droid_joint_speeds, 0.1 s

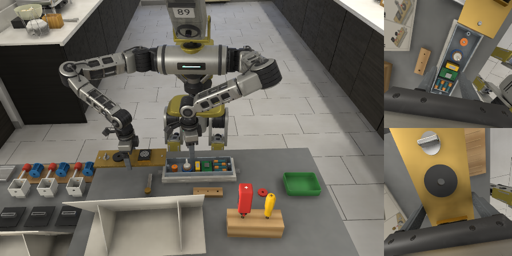R joints 97 61 -120 122 80 -68 -33, 352 -247 96, 0 1 -100, -100 -9 0, 97. L joints 109 13 -117 109 -79 64 13, 356 10 160, 0 0 -100, -97 -24 0, 50. Torso joints 453. Base. Camera 1195 113 948, -78 -9 -62, -9 100 -3

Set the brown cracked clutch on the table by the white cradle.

[0.01, 0.13, -0.01, -0.02, 0.00, -0.01, -0.15, 0.21, -0.28, -0.35, -0.16, -0.01, -0.38, -0.19, 0.04, 0.55, 0.001, 0.000, 0.000, 0.00]
